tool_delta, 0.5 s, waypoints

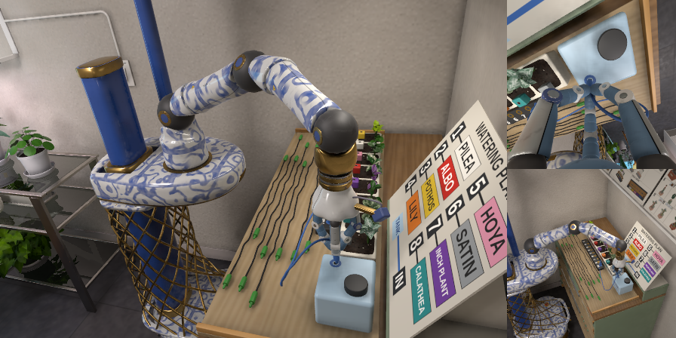R 106 516 557, -1 100 -2, -95 -2 -31, 2, tips 0 -10 145, 8 2 146, -9 2 145. Base. Camera 661, -6 50 87, 99 11 0

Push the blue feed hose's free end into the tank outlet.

R500499516499499500498t500502499i492498497m509498497 B500500500
